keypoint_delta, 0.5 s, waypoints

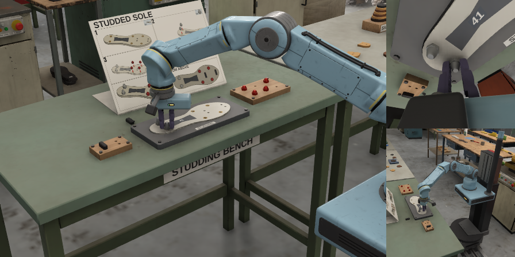R -100 688 1391, 0 100 0, 100 0 -6, 15. Base. Camera 1608, -1 45 89, 100 3 0

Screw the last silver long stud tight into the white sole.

R505500507527500516472500484 B500500500
